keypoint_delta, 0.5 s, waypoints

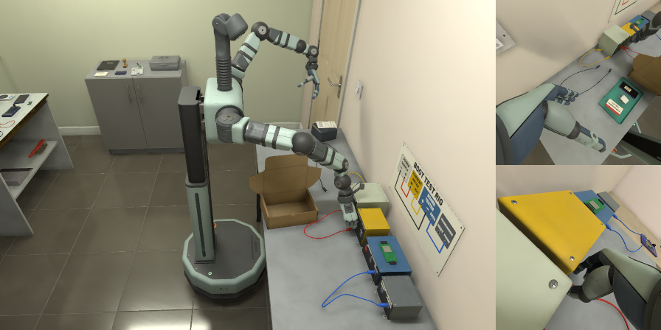R 443 1104 1035, 18 97 17, 9 15 -98, 13, tips 12 21 104, 13 57 105, 5 36 60, -8 34 55. L 304 778 1665, -59 67 -44, -80 -57 20, 81, tips 13 10 103, 18 -89 104, 3 -89 105, -11 -90 102. Base. Camera 1150, 0 60 80, 100 1 0

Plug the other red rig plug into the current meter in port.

R439495497577472501573473492t500500500i500500500m500501502r500500500 L500500500 B500500500
